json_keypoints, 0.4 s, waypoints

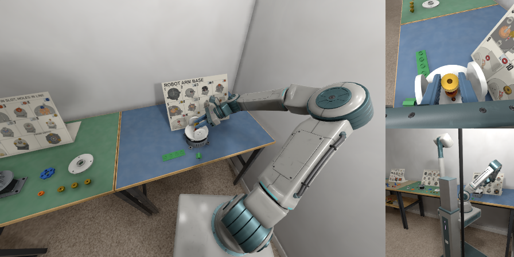R 495 146 133, -11 81 -57, 99 13 0, 29. Base. Head 2 48. Camera 3 153 643, 67 2 -74, 4 -100 0
{"arm": {"points": [508.5, 48.3, 201.5, 471.0, 142.3, 132.5, 519.6, 148.9, 132.5]}, "base": [0.0, 0.0, 0.000], "head": [0.035, 0.837]}

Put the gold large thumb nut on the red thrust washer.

{"arm": {"points": [508.3, 48.4, 195.7, 475.0, 142.9, 126.5, 515.5, 148.3, 126.5]}, "head": [0.034, 0.835]}
